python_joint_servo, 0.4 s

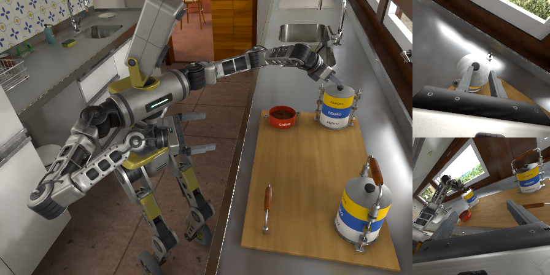R joints 65 57 -52 138 64 -31 -135, 389 -22 262, 46 88 -11, 83 -47 -30, 110. L joints 91 75 -69 95 -139 98 67, 481 571 230, 38 69 -62, 87 -49 -2, 35. Torso joints 405. Base. Camera 958 -491 791, -62 51 -60, 67 73 -7
right.servo_j([1.134, 0.992, -0.908, 2.407, 1.116, -0.533, -2.363])
right.gripper.move(0.110)
left.servo_j([1.588, 1.307, -1.206, 1.662, -2.427, 1.702, 1.166])
left.gripper.move(0.035)
torso.move(0.405)
base.move(0.000, 0.000, 0.000)

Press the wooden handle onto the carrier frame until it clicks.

right.servo_j([1.136, 0.991, -0.908, 2.406, 1.118, -0.534, -2.363])
left.servo_j([1.712, 1.270, -1.233, 1.829, -2.361, 1.741, 1.031])
